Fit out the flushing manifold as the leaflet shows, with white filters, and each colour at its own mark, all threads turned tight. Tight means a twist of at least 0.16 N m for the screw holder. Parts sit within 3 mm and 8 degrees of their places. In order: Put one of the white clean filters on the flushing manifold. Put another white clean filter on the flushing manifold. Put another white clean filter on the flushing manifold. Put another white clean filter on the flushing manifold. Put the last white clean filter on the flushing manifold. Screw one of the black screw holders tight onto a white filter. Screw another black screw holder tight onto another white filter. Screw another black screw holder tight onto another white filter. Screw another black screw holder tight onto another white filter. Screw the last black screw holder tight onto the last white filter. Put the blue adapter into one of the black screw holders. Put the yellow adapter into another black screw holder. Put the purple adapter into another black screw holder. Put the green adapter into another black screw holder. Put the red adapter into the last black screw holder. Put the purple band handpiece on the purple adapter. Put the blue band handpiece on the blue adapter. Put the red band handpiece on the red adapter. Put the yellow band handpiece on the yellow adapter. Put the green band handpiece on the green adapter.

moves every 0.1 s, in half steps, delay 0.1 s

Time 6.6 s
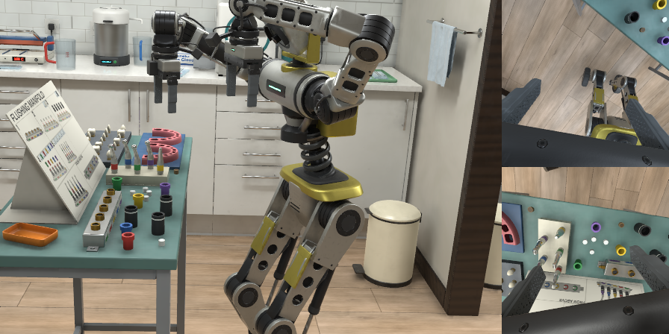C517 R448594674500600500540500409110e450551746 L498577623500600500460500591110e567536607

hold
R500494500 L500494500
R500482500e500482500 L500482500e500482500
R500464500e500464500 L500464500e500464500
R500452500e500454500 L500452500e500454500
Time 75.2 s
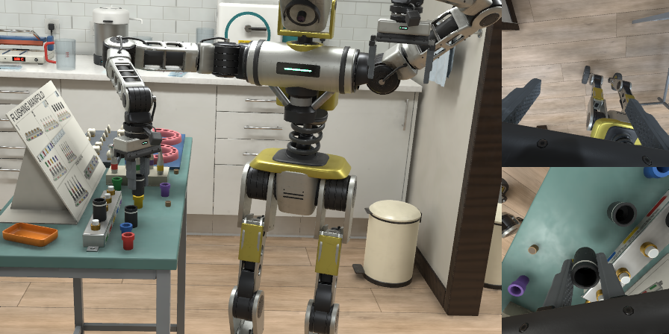C517 R436635632500600499445500417029e414564699 L585559614500600500404500527110e641519657

R471490496500406500500
R471488496500406500500e500490503
R470490498500406500500
R473490497500406500500
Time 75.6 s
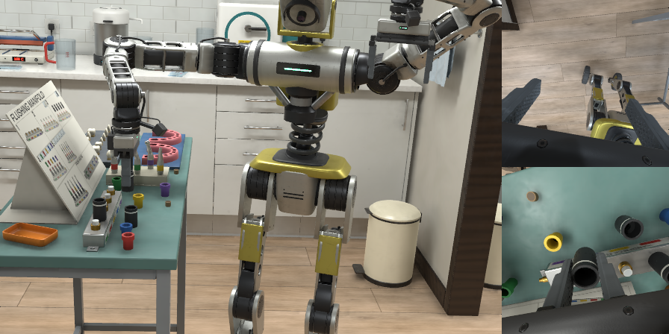C517 R430633631500600500512500401029e413564700 L585559614500600500404500527110e641519657

R473492497502406501500
R471494496500406503500
R471496496500408500500
R472500499500414500500
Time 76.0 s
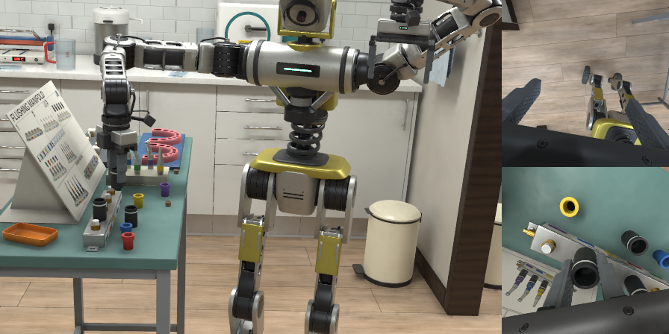C517 R424631631500600500574500432029e413564701 L585559614500600500404500527110e641519657

R474506499500422500500
R483514498500448500500
R494520498500474500500e501500496
R498516499499490502500e501496496
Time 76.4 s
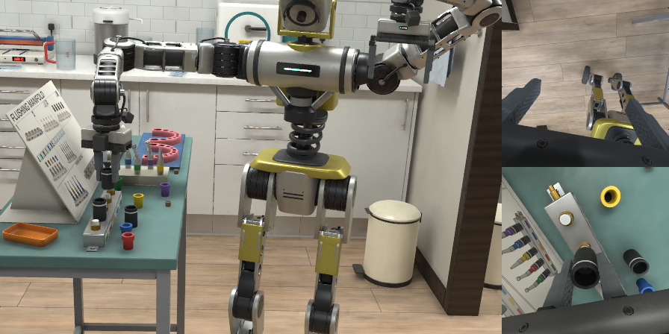C517 R418632631500600500598500480029e413565701 L585559614500600500404500527110e641519657

hold
hold
R500498500500500500500
R500500500
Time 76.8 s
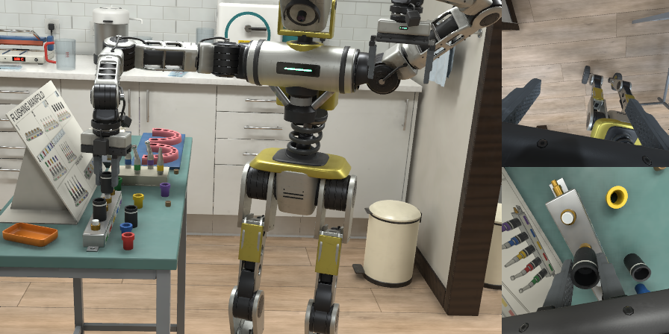C517 R418634630500600500599500485029e413564701 L585559614500600500404500527110e641519657

R502506501
R502512501
R500516500
R500514500
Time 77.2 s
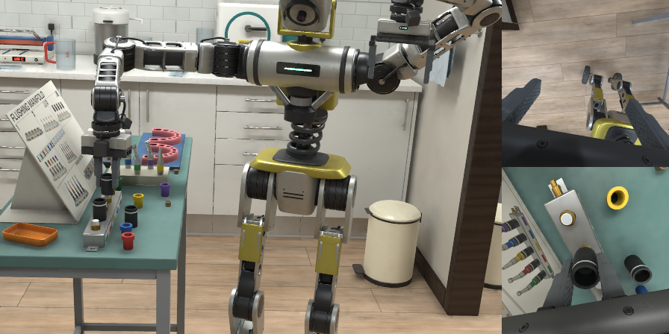C517 R418636630500600500599500485029e413565701 L585559614500600500404500527110e641519657

R500508500501498498500
hold
R500500500500500500500
hold
hold
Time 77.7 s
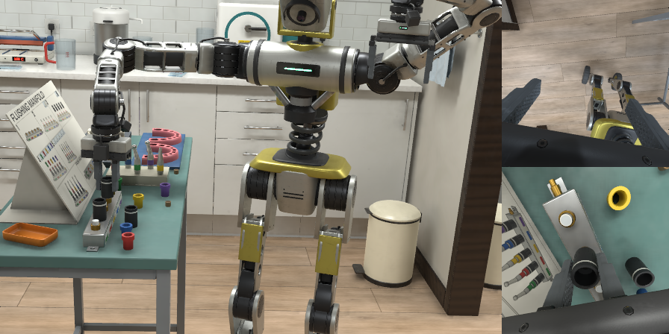C517 R418637631500600500599500485029e413565700 L585559614500600500404500527110e641519657

R500502500
R500504500
R500506500
R500510500
R500512500
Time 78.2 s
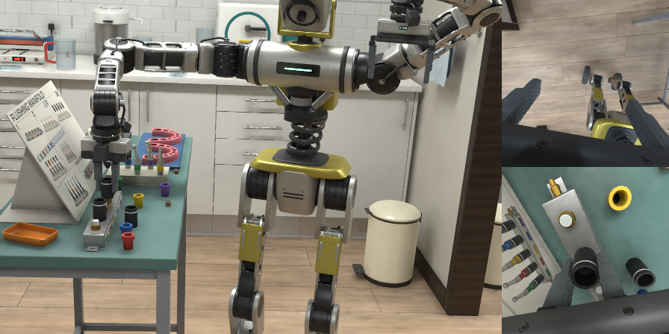C517 R418638631500600500599500485029e413566700 L585559614500600500404500527110e641519657

R500510500
R500506500
hold
hold
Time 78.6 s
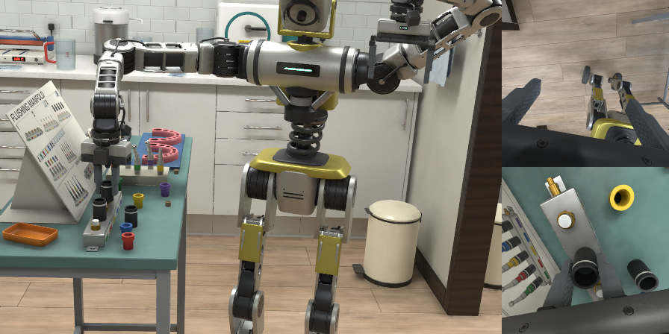C517 R418640630500600500599500485029e413566700 L585559614500600500404500527110e641519657

R500502500500548500500
R500502500500598500500
R500502500500616500500
R500502500500618500500
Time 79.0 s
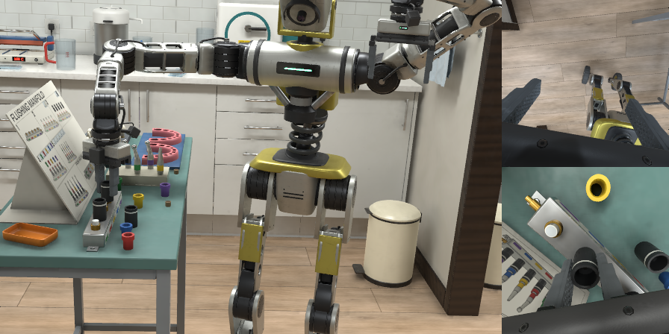C517 R418640630500600500582500443029e413567700 L585559614500600500404500527110e641519657

R500502500500618500500e499498502
R500502500500618500500
R500502500500616500500
R500502500500616500500e500496500 Le499500502
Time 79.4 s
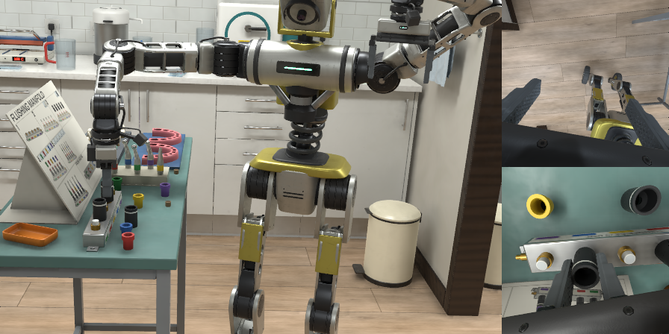C517 R418640630500600500508500400029e413567700 L585559614500600500404500527110e641518657

R500502500500616500500
R500502500500616500500
R500502500500618500500
R500502500500618500500
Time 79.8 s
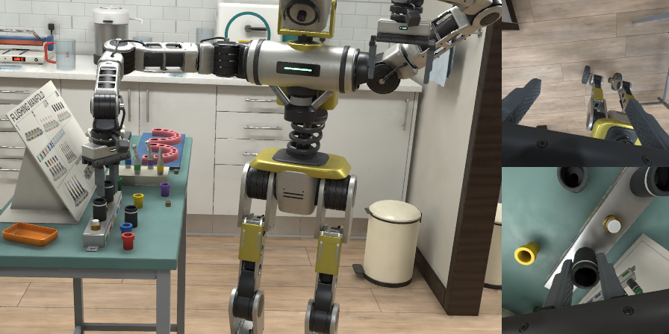C517 R418640630500600500429500430029e413566700 L585559614500600500404500527110e641518657

R500502500500616500500e500494500 Le500502500
R500502500500616500500
R500502500500618500500
R500502500500618500500
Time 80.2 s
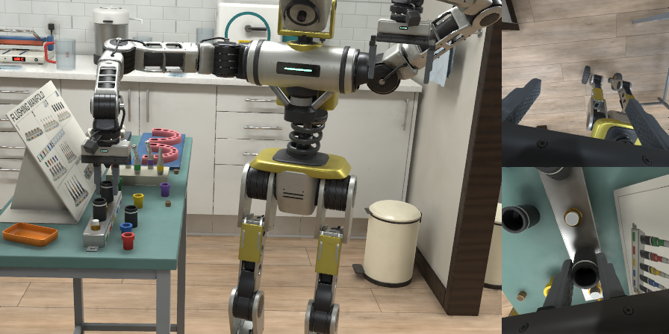C517 R418640630500600500400500510029e413566700 L585559614500600500404500527110e641519657

R500502500500616500500
R500502500500616500500e502496501
R500500500500616500500
R500500500500618500500
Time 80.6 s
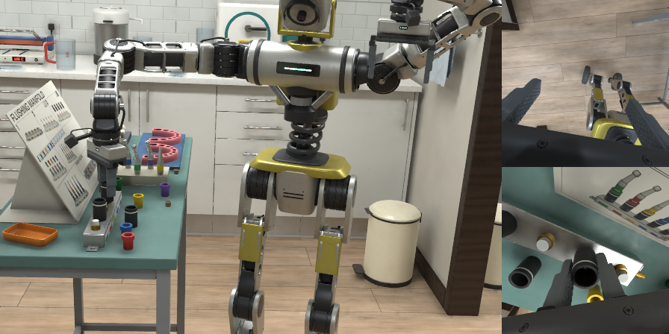C517 R418640630500600500444500583029e413566700 L585559614500600500404500527110e641519657

R500500500500618500500
R500500500500616500500e501496498
R500500500500616500500
R500500500500616500500
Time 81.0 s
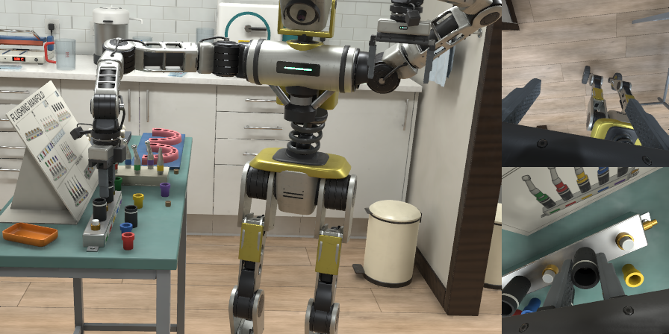C517 R418640630500600500528500596029e413566700 L585559614500600500404500527110e641518657

R500500500500616500500
R500500500500610500500
R500500500500568500500e501494498 Le499500502
R500500500500524500500
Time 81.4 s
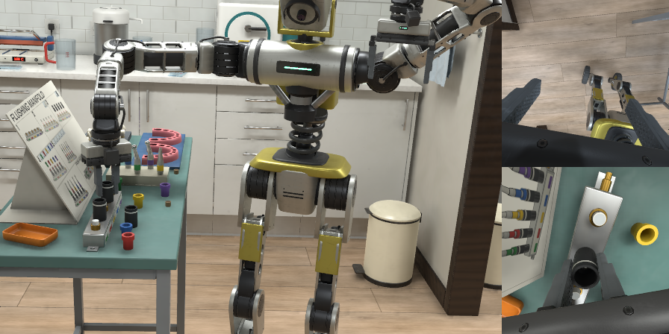C517 R418640630500600500589500546029e413566700 L585559614500600500404500527110e641518657

hold
hold
R500500500500500500510
R500500500500500500509
hold
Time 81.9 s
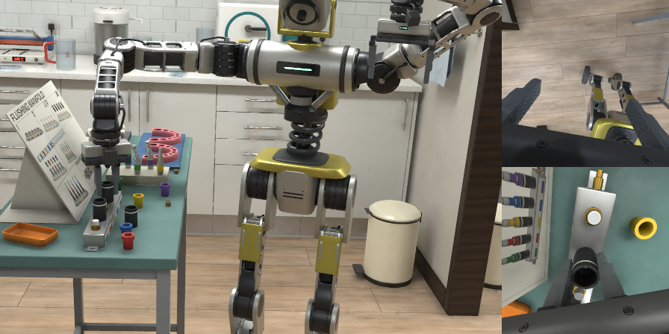C517 R418640630500600500591500542039e413565700 L585559614500600500404500527110e641518657

hold
R500500500500492500500
R500500500500450500500
R500500500500406500500
